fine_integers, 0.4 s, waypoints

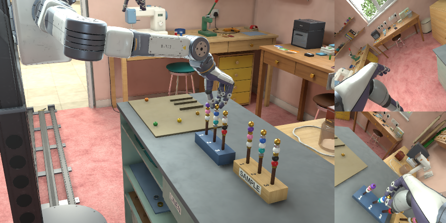R 519 -474 175, 0 0 -100, 99 16 0, 6, tips 16 36 125, 24 53 125, 6 59 126, -10 40 62, -21 39 55. L 500 375 385, 0 0 -100, -96 -29 0, 96, tips 15 12 123, 21 -106 124, 4 -106 125, -13 -107 122, -28 -104 102. Base. Camera -22 -1452 591, 33 87 -37, 93 -36 0
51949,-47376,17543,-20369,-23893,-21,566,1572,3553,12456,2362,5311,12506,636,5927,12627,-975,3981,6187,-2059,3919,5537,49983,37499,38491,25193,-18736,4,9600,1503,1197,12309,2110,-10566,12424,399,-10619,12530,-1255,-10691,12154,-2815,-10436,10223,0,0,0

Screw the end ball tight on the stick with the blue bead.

51986,-47350,17427,-27233,-15617,-31,0,1672,4953,11956,2262,4911,12306,604,4934,12231,-968,4069,5796,-2064,4013,5209,50012,37476,38486,25194,-18735,-6,9600,1502,1196,12309,2111,-10564,12424,399,-10617,12531,-1256,-10692,12153,-2815,-10435,10223,-1,15,-1
